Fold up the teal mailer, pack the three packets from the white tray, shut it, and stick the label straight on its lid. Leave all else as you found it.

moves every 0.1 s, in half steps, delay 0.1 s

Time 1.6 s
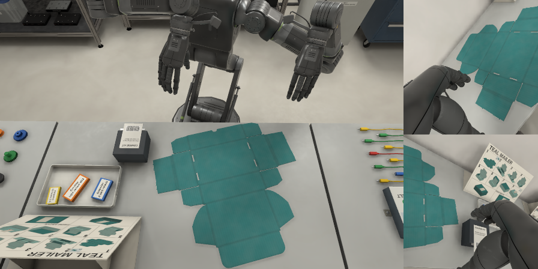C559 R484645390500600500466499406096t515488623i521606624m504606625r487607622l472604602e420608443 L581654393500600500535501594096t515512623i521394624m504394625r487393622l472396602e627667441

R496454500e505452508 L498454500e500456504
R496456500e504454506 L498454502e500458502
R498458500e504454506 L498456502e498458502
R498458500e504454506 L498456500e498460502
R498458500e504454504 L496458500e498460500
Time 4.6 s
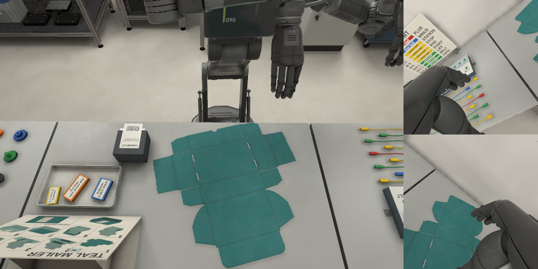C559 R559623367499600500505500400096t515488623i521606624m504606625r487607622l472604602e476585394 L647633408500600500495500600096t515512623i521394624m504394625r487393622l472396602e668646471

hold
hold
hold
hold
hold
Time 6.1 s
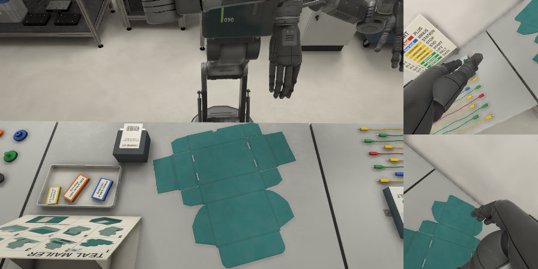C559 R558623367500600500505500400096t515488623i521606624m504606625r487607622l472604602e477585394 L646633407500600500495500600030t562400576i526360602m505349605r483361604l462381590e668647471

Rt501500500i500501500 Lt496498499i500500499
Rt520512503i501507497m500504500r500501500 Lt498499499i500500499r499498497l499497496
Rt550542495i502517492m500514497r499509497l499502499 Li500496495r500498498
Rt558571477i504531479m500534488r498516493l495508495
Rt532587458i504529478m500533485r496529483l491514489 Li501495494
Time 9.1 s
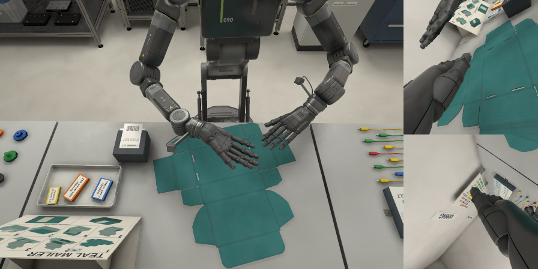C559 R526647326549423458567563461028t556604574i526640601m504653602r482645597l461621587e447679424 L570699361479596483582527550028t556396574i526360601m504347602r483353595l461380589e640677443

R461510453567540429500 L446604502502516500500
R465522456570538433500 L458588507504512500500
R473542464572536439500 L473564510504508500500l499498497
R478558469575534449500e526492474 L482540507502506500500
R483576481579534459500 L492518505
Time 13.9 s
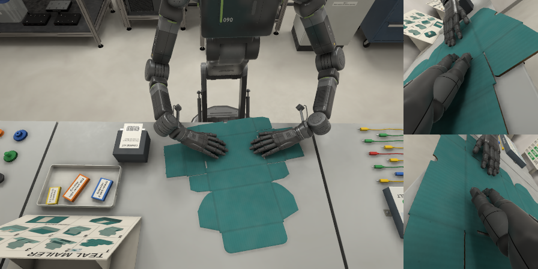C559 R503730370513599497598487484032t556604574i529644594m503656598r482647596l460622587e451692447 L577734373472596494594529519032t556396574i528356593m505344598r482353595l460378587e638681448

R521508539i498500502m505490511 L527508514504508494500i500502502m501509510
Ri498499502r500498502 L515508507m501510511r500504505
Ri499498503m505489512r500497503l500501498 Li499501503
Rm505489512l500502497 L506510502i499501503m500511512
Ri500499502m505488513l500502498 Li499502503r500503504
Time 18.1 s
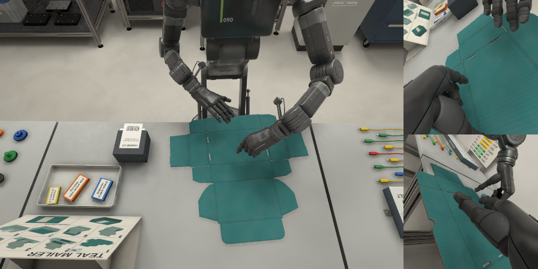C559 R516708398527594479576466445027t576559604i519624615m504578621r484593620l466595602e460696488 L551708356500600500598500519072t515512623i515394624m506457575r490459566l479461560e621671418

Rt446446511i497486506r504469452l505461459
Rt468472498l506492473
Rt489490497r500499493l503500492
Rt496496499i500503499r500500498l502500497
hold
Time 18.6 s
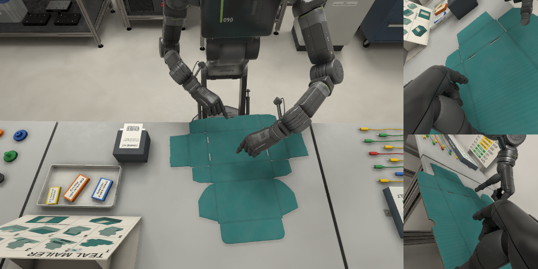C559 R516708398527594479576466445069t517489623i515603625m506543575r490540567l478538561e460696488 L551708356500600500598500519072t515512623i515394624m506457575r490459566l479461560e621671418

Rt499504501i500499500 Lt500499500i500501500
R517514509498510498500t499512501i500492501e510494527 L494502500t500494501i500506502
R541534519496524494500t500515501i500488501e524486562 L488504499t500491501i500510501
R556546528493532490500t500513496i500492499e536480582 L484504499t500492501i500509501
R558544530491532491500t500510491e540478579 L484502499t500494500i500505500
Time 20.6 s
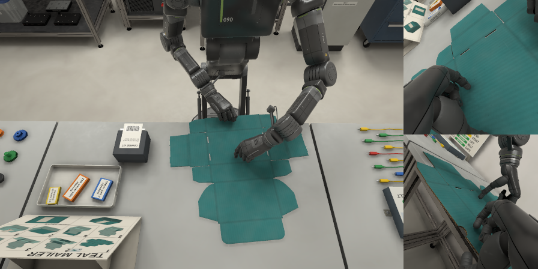C559 R531725400528591468559457431026t516518607i516575607m506543574r490540566l479539560e463694497 L547719356499600500598501519054t516502625i516409626m506457574r490459566l479461560e616674419

R502490474 Lt500486501i500511501m501500497r500500497l501500497
R501478484e499506484 Lt500489501i500508501r500500497
R501466488e489504483 Lt500488501m500500497r500500497l501499497
R499460488e489504481 Lt500487501i500510501m500500497r500500497
R501456480t500501499e502506478 Lm500500497r500500497l500500498
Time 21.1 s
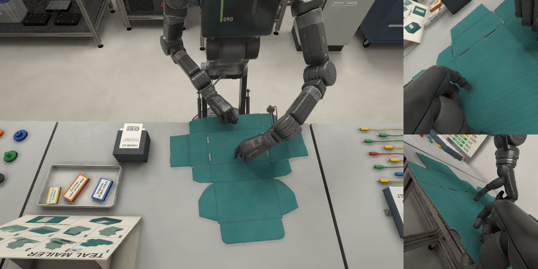C559 R531721396528590468559457431027t517517607i516575607m506543574r490540566l479539560e462696492 L547719356499600500598501518054t515502624i515409626m506456570r490460562l479460556e616674419

R502456472500502500500t499502499e514510473 Lt500486501i500511500m500500497r500500497l500500498
R504456464500500500500 Lt500483501i501513500m500500497l500500498
R505456458500496500500 Lt500481501i501515500m500500497r500499497l500499498
R507460453500492500500t498503498 Lt500483501i501513501m500500497l500499498
R507466449500490500500t497504498 L506532504t500487501i501509501
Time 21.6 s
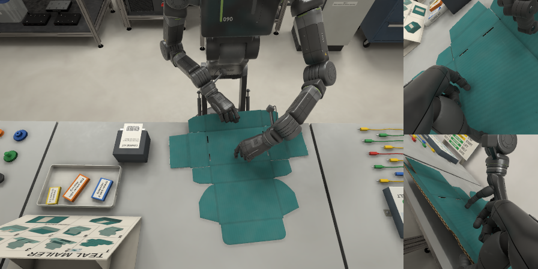C559 R531711390528590468559457432028t518517607i516575607m506543574r490540566l479539560e463698482 L547719355500600499598500519053t515501624i514410626m506456565r490459558l479460553e616674418

R506476447500490502500 Lt500491501i501506501m500499498r499499498l500499499
R506484445500490502500 Lt500492500i501505500r499499499
R508494443500490500500t498503498 Lm500499500
R508502441500488500500 Lr500499500
R506512445500488500500 Lt500494501i502504501m500500501r500499501l501500501
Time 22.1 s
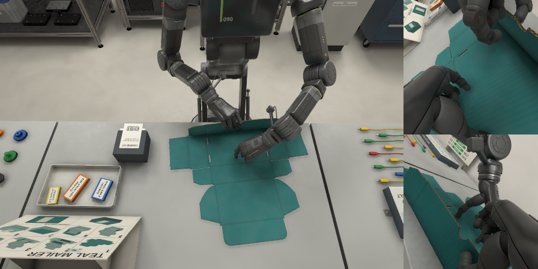C559 R533707378530590470565457437026t517519606i516575607m506543574r490540566l479540560e460698465 L547719355499600499598501519053t515500624i514409625m506455563r490458557l478458551e616674419

R505520450500490500500t497502499 Lt500495501i502502501m500501502r500500502l501501502
R504518464500494500500 Lt500496501i501501501m500501503r500501503
R501510480500496500500 Lt500497500m500501504r500501503l500501503
R497494510495490492500t498500500 Lt500498500i501500500m500500504r500501503
R493478539487478483500e443484524 Lm500500503r500501503l500501503
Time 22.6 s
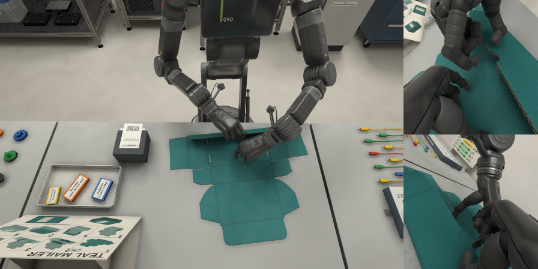C559 R534710371533590472569457441024t516520605i516575607m506543574r490540566l479540560e457697458 L547719355499600499598501519052t515499624i514409626m506456567r490459560l479460554e616674419

R488476559482470477500 Li501500500m500500503
R484484565482470473500t499499500e412466536 Lr500500502
R476500562486472473500t499499501e429470543 Lt499499500i501500500m500500502l501500501
R466512556488474471500t500498501e454480555 Li501499500
R447518542488478475500t501499501e470484554 Lm500500501r500500501l500500501
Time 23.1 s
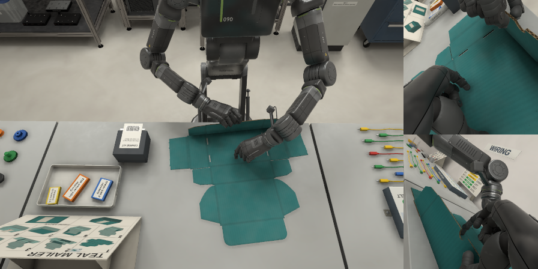C559 R531706385556578471569437465025t515520606i516575607m506543574r490540566l479540560e440691468 L547719355499600499598501519052t515500624i514409625m506456571r490459563l479461557e616674419

R428516527491480481500e477486544 Lm500500501l500500501
R408514510495482488500
R392512501497482492500
R389510496500484494500 Lr500500501
R403508495500486496500
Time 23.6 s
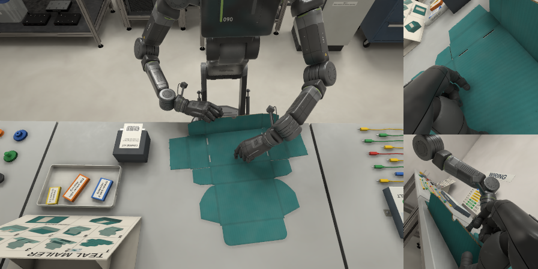C559 R511709391570568477565426480026t516519606i516575607m506543574r490540566l479540560e434687474 L547719355499600499598501519052t515500624i514409625m506456572r490459564l479461558e616674419

R431506495500490498500
R466502496
hold
hold
hold
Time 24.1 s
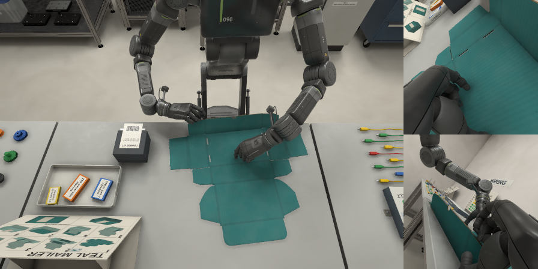C559 R500709391572567481565425483026t516519606i516575607m506543574r490540566l479540560e431685473 L547719355499600499598501519053t515500624i514409625m506456572r490459565l479461558e616674419

hold
R502502496
R502504494
R502504494
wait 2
R502498494
R496494476502496500500
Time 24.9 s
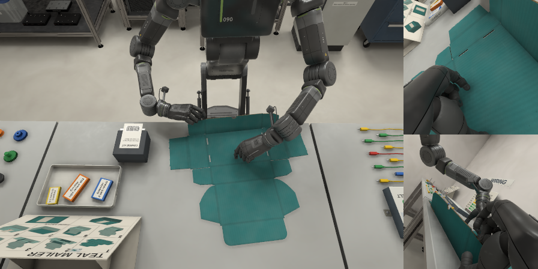C559 R500710390572567481565425483026t516519606i516575607m506543574r490540566l479540560e432685473 L547719355499600499598501519053t515500624i514409625m506456572r490459565l479461558e616674419

R493488456502494502500
R494486444503492508500e490490435
R504486448503490514500
R515486451503490518500
R525486456503488520500
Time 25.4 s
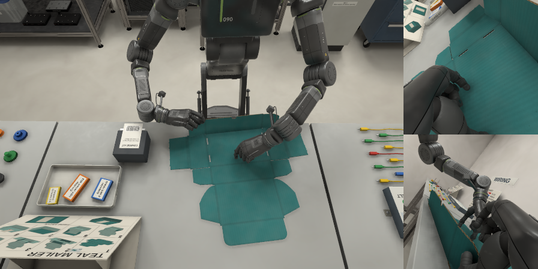C559 R499707380569571487570430486026t517519607i516575607m506543574r490540566l479540560e430683458 L547719355499600499598501519053t515500624i514409625m506456572r490459565l479461558e616674419

R535484461503488520500
R544486469503488522500
R551488480503490522500
R553490490501490520500
R556494502501490516500
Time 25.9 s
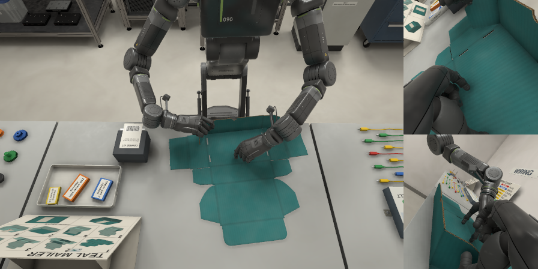C559 R508705374556583495582444492026t517518607i516575607m506543574r490540566l479540560e432680444 L547719355499600499598501519053t515500624i514409625m506456572r490459565l479461558e616674419

R557498510503492512500t499500499
R553502516513496507500
R545504519522498502500
R538510521534500498500t501500500
R534514524542500497500
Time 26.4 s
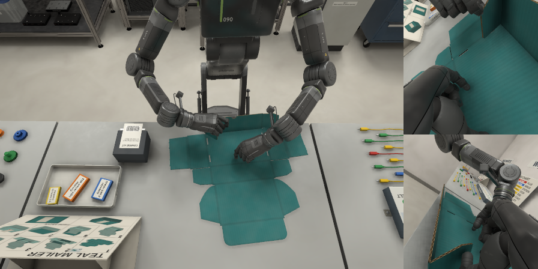C559 R520705378550586507586451491026t515519606i516575607m506543574r490540566l479540560e437681438 L547719355499600500598501519053t515500624i514409625m506456572r490459565l479461558e616674419

R530516528546500497500
R524516528544500497500
R513510521528500498500t501500500
R504502504508502499500
R490488477484502501500e488490495
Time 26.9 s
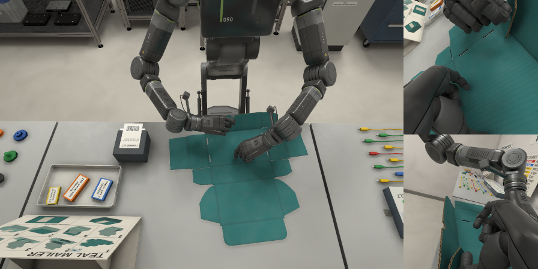C559 R526708385552579533585454476026t516518606i516575607m506543574r490540566l479540560e440683437 L547719355499600500598501519053t515500624i514409625m506456572r490459565l479461558e616674419

R475474454464504502500t501500500
R450466445450508505500
R430470451449510510500t499500500
R419478459457508515500
R423488459467506518500
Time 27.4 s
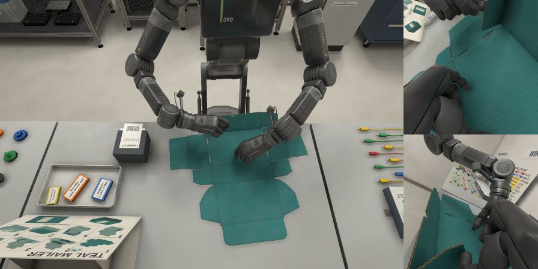C559 R515702373549587502587452487026t517518606i516575607m506543574r490540566l479540560e432678439 L547719355499600500598501519053t516500624i514409625m506456572r490459565l479461558e616674419

R441502436480504523500
R460518409490502525500
R474528385498500526500
R477532375500500528500
R479532373498500530500
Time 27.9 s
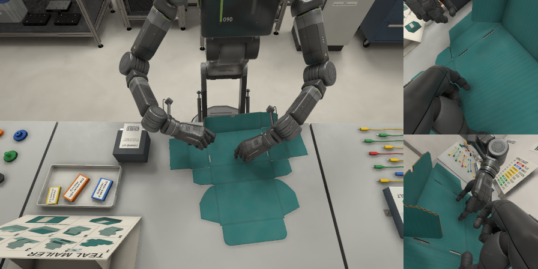C559 R502706353531595490594468491026t516518606i516575607m506543574r490540566l479540560e437672424 L547719355499600499598501519053t515500624i514409625m506456572r490459565l479461558e616674419

R480532379498500528500
R485536405500500524500
R491538432499500516500
R498544464499500510500
R501548484
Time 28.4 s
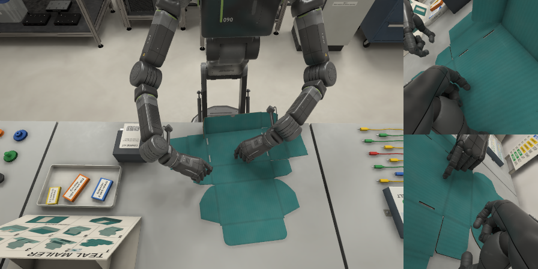C559 R497715329513599490599486491026t516518606i516575607m506543574r490540566l479540560e452664407 L547719355499600500598501519053t516500624i514409625m506456572r490459565l479461558e616674419

R504546496
R508538499
R514522501
R518508503
R512500501
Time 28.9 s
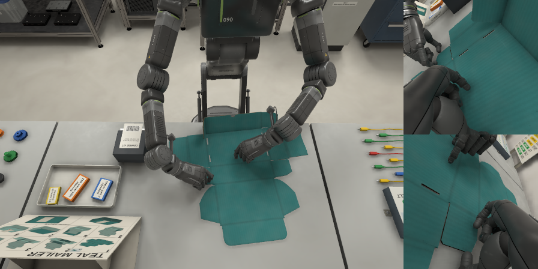C559 R499724328511599489599488491026t516518606i516575607m506543574r490540566l479540560e456666406 L547719355499600500598501519053t516500624i514409625m506456572r490459565l479461558e616674419

Rt502501500
hold
hold
R508488501499500492500t501502500
R508476501499498484500
R510464501499498478500t501503499
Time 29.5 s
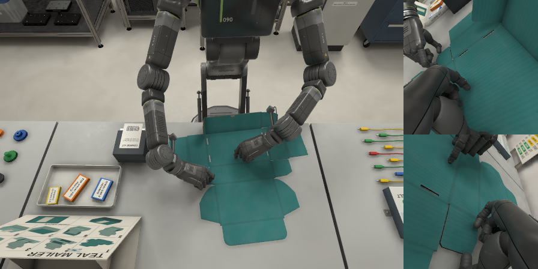C559 R499722328514598489599485491028t516517607i516575607m506543574r490540566l479540560e456666406 L547719355499600500598501519053t516501624i514409625m506456572r490459565l479461558e616674419

R514462503496498474500
R518460503496498472500t501504498
R522460504498496470500
R528460504498496468500
R532466506498496470500t501504499
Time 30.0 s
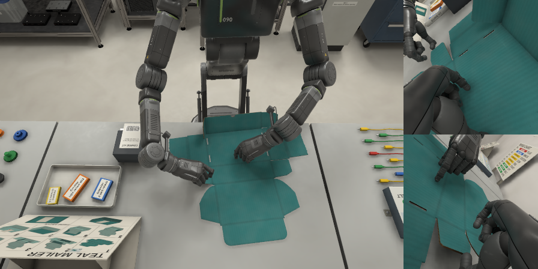C559 R502713329535593487593464494026t516518606i516575607m506543574r490540566l479540560e454667408 L547719355499600499598501519053t516501624i514410625m506456572r490459565l479461558e616674419

R540476505498496476500
R547486507499498482500
R555498508e512514505
R561510508502498496500t500499501
R565518510502492498500t500496502
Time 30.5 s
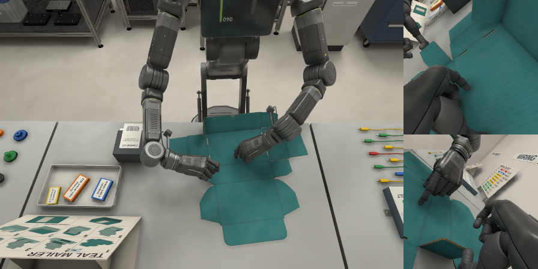C559 R511705330548586485587451497019t517526604i516575607m506543574r490540566l479540560e457669408 L547719355499600499598501519053t515500624i514409625m506456572r490459565l479461558e616674419

R567522509502490498500t500492503
R559508506500492498500t500496502
R553512506t499497501
R547520507
R545530507
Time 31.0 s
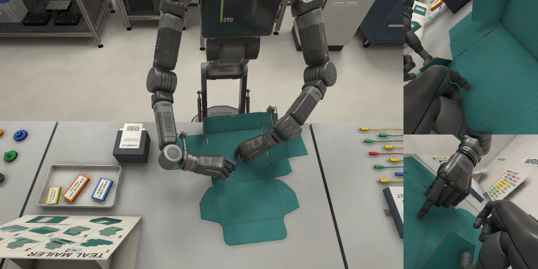C559 R526710332550586489587450501027t516517607i516575607m506543574r490540566l479540560e465670407 L547719355499600500598501519053t516500624i514409625m506456572r490459565l479461558e616674419

R536538506
R528540504500498500500
R516526501t500501500
R504506500
R486476497
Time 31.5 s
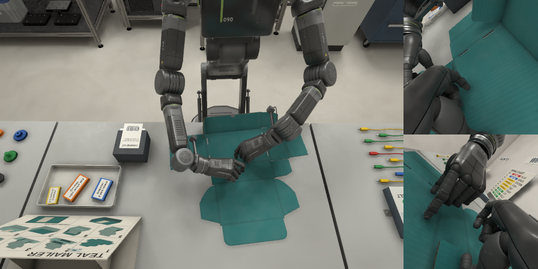C559 R533717333550586490587450502027t516517607i516575607m506543574r490540566l479540560e471671406 L547719355499600500598501519053t516500624i514409625m506456572r490459565l479461558e616674419

R470454494500502500500
R451444491t501501499
R441452494500502500500
R432462497500502502500e448490506
R422476503500502504500e443492512
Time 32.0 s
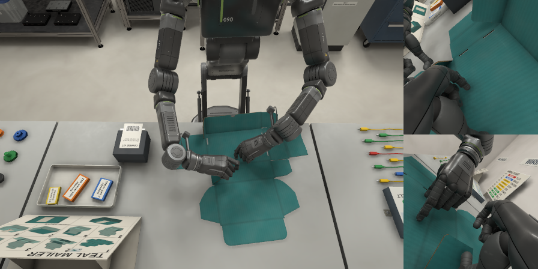C559 R523707332549586489587451501026t517519606i516575607m506543574r490540566l479540560e461670408 L547719355499600500598501519053t516500624i514409625m506456572r490459565l479461558e616674419

R411492524501502512500t499500500
R405504547503504520500
R400510559504506526500
R394510563504506528500
R394512565502506528500
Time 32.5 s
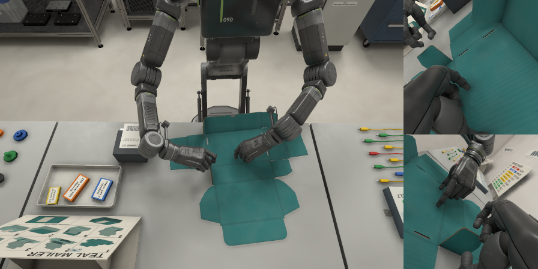C559 R499707341535593488593464497026t516519606i516575607m506543574r490540566l479540560e440671420 L547719355499600500598501519053t516500624i514409625m506456572r490459565l479461558e616674419

R396512563502506528500
R406514559504506524500
R415516550503504522500e437474552
R442526536503502516500
R469534520503502510500
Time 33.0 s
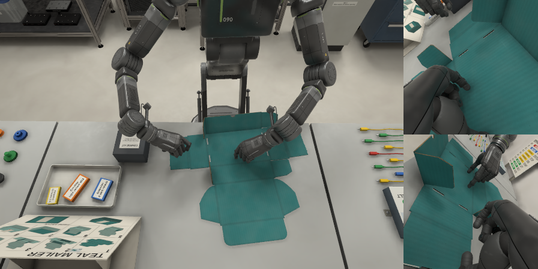C559 R474710356514598488599485492026t516519606i516575607m506543574r490540566l479540560e423667434 L547719355499600500598501519053t516500624i514409625m506456572r490459565l479461558e616674419

R491546509
R500552502500500502500
R506548500
R508538499
R512522499
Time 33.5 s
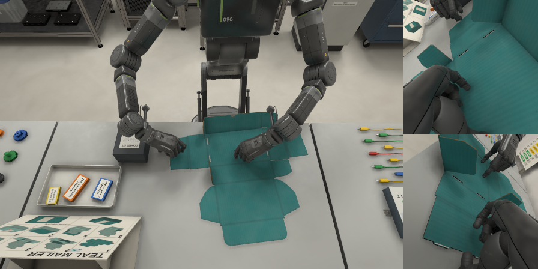C559 R472721358511599489599488492026t516519606i516575607m506543574r490540566l479540560e425670435 L547719355499600500598501519053t515500624i514409625m506456572r490459565l479461558e616674419

R518510501
hold
Rt501500500
R506500500
hold
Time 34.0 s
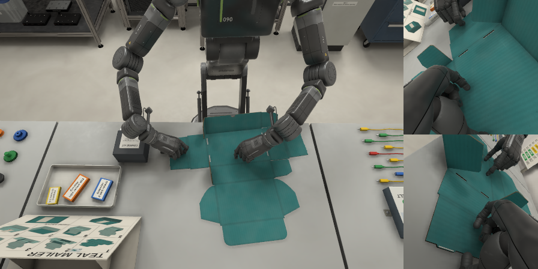C559 R474723358511599488599488492027t516518606i516575607m506543574r490540566l479540560e426671435 L547719355499600499598501519053t515501624i514409625m506456572r490459565l479461558e616674419

Rt501501500
R506496500
R506486502
R506476502500500494500
R506470502499498482500
R506468504498498470500
R506466504497496462500t502502499
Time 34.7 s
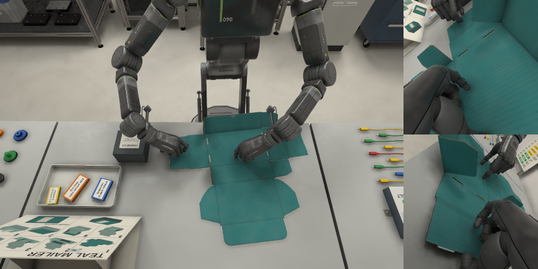C559 R474719358518598488598481493027t516518607i516575607m506543574r490540566l479540560e425671437 L547719355499600500598501519053t515501624i514409625m506456572r490459565l479461558e616674419

R506462502497496456500
R506462502495494454500
R510458503495496454500t502503499
R512452503495496452500
R518448505497496456500
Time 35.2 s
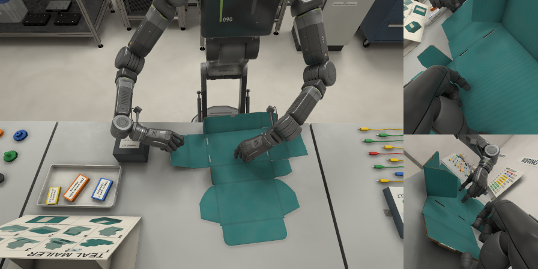C559 R476709359552584486585447497026t516519606i516575607m506543574r490540566l479540560e428674438 L547719355499600500598501519053t515501624i514409625m506456572r490459565l479461558e616674419

R524444504497496462500t501501500
R528442502498496472500t499499500
R534446502499496480500e502504502
R540450503499498488500e498502504
R544452505
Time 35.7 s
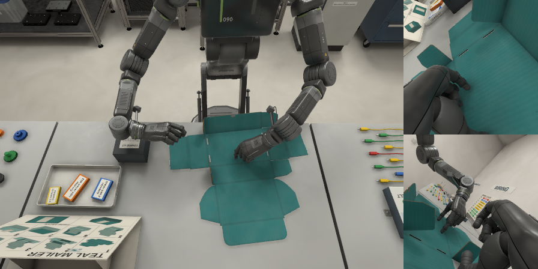C559 R483695360573567486568427501025t517519606i516575607m506543574r490540566l479540560e430677438 L547719355499600500598501519053t515500624i514409625m506456572r490459565l479461558e616674419

R550454505
R558458504
R558468504
R550478505502500502500
R548490503504498506500
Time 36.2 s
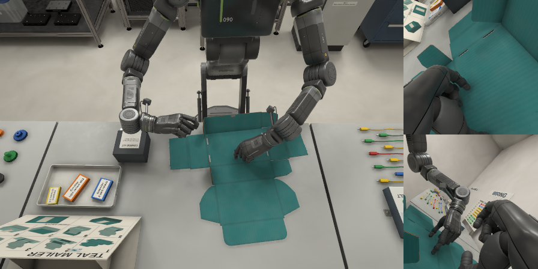C559 R496685362573567486568426501025t516519606i516575607m506543574r490540566l479540560e431678439 L547719355499600500598501519053t515500624i514409625m506456572r490459565l479461558e616674419

R552498500505496510500
R556506500505496516500
R556514502506498526500
R552520502504500534500
R546524503505502538500
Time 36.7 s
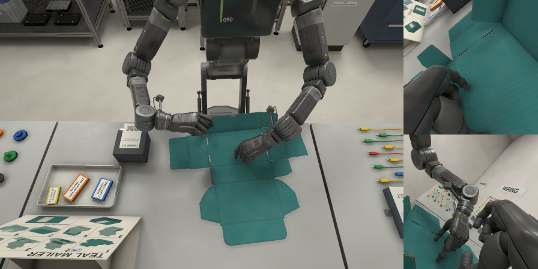C559 R509687363563577491577437500025t516519606i516575607m506543574r490540566l479540560e433676434 L547719355499600500598501519053t515500624i514409625m506456572r490459565l479461558e616674419

R544524503504500536500e498476468
R542522503504500530500
R544522503505500522500
R548522503509500515500
R546524503509500513500
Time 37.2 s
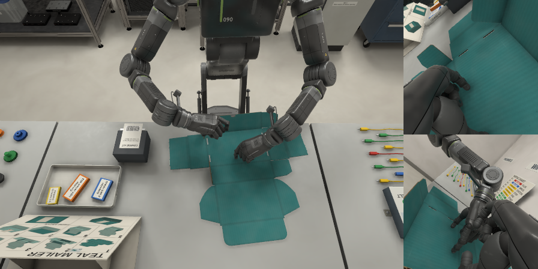C559 R519693364541591495591459497025t516519606i516575607m506543574r490540566l479540560e436673426 L547719355499600500598501519053t515500624i514409625m506456572r490459565l479461558e616674419

R538528501507500516500
R530536502505500516500
R524542500503500516500
R518548501501500518500
R510550499499500518500
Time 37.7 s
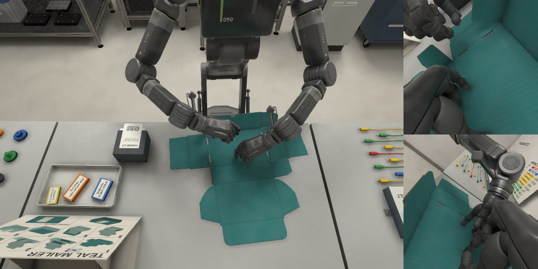C559 R526702365529596499596471495025t516519606i516575607m506543574r490540566l479540560e442674422 L547719355499600500598501519053t515500624i514409625m506456572r490459565l479461558e616674419

R504540498499500514500
R500520498501500508500
R490490499496500498500
R472458498489496487500
R452436495483496479500
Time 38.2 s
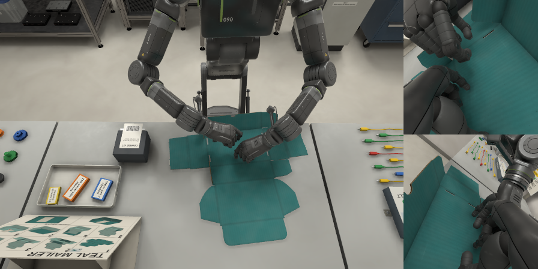C559 R526707365523597498597477496025t516519606i516575607m506543574r490540566l479540560e441674422 L547719355499600500598501519053t516500624i514408625m506456572r490459565l479461558e616674419

R441426494481496479500
R433430493487502485500
R423438487496510496500
R427446487505520508500
R447442492509528515500
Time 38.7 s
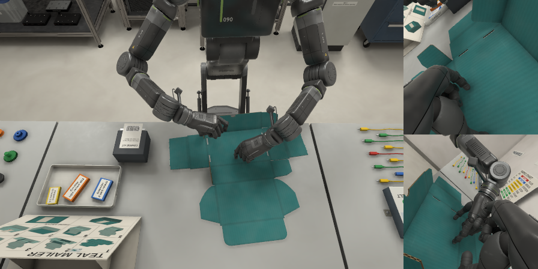C559 R510690363533594487594467497025t516519606i516575607m506543574r490540566l479540560e428668429 L547719355499600500598501519053t515500624i514409625m506456572r490459565l479461558e616674419

R472438498511536519500
R492432505511542521500
R502444506509536517500
R504468502505520510500
hold
